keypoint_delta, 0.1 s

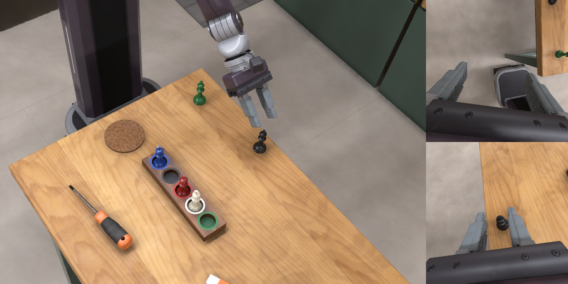R 185 978 774, 44 70 -57, -80 1 -60, 36. L 288 860 1075, 0 95 -31, -94 -11 -34, 94. Camera 1084, 6 81 58, 100 -7 0

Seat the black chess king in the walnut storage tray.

R505515489500500500500500500 L501500499499501501499501501
